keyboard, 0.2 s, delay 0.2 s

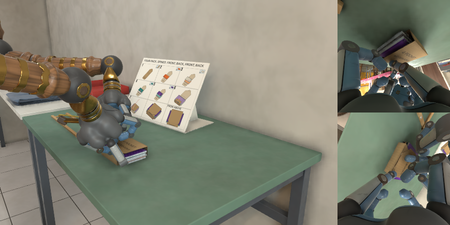R -161 338 776, 19 81 56, 83 -44 35, 15, tips 0 0 179, 34 0 132, 0 34 132, -34 0 132. L -181 340 846, 9 80 -59, 78 31 54, 9, tips 0 -6 175, 34 0 132, 0 -34 132, -34 0 132. Base. Camera 1184, 0 27 96, 100 1 0

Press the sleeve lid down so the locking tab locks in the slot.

R> z7 L> r1 s1 z8
